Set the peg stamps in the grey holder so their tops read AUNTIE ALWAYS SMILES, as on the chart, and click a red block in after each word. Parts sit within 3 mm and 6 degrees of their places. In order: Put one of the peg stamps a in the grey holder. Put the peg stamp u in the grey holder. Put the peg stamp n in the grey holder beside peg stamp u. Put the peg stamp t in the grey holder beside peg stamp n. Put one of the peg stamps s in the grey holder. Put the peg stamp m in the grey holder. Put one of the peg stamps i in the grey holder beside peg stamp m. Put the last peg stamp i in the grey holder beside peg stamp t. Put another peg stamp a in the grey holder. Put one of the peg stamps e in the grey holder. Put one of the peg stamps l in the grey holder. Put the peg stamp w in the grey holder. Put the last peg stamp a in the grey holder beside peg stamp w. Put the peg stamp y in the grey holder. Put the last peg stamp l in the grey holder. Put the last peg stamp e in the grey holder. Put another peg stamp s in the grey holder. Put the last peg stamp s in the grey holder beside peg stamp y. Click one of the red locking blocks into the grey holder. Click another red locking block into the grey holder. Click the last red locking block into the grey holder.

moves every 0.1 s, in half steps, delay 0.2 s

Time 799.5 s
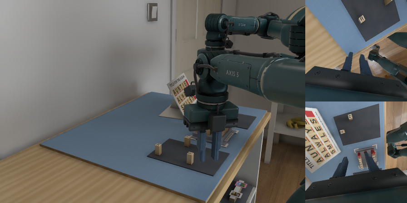C518 R552567497499600500585501447050e614519539 L532585400499600499598501518021e558523330

hold
hold
hold
hold
hold
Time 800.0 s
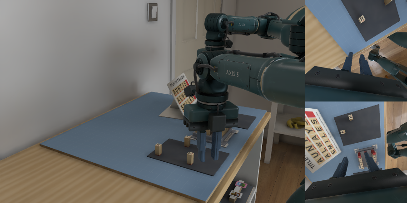C518 R552567497499600501585501447050e614519539 L532585400499600499598501518021e558523330

hold
hold
hold
hold
hold
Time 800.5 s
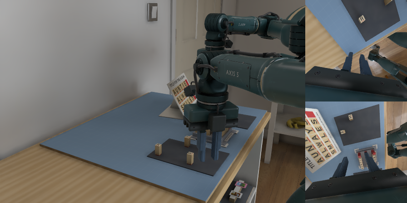C518 R552567497499600501585501447050e614519539 L532585400499600499598501518021e558523330

done
